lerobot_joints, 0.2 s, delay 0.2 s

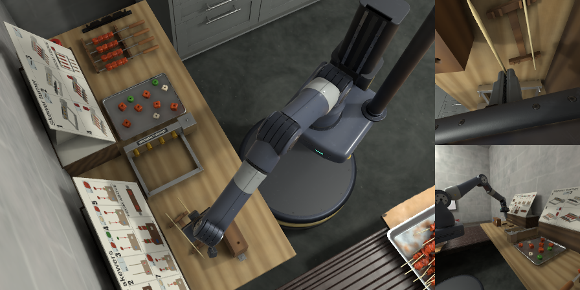R joints 1 66 48 -23 76 109, 638 -94 102, -17 -38 -91, 97 -23 -8, 3. Torso joints 525. Base. Camera 904 178 1621, -31 -23 -92, -62 78 2
{"j1.pos": 0.8, "j2.pos": 66.3, "j3.pos": 48.4, "j4.pos": -23.4, "j5.pos": 76.4, "j6.pos": 109.3, "grip.pos": 2, "t1.pos": 525.2, "forward.pos": 0.0, "left.pos": 0.0, "turn_left.pos": 0.0}

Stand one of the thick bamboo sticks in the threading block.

{"j1.pos": 5.3, "j2.pos": 56.5, "j3.pos": 58.5, "j4.pos": -10.8, "j5.pos": 66.0, "j6.pos": 110.1, "grip.pos": 0, "t1.pos": 525.2, "forward.pos": 0.0, "left.pos": -0.1, "turn_left.pos": 0.0}
